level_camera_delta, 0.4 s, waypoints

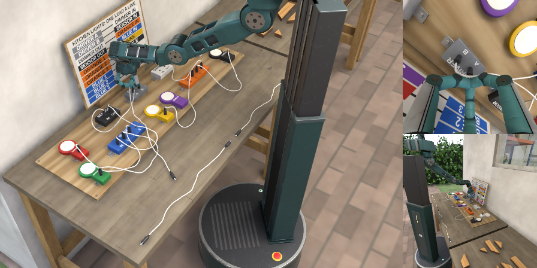R -293 1276 1539, 0 100 0, -26 0 -97, 0, tips 0 -5 136, 5 3 136, -7 4 137. Base. Camera 1346, 1 71 70, 100 -1 0

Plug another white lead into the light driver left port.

R504517498499500500530t500522477i470483462m530483462 B500500500
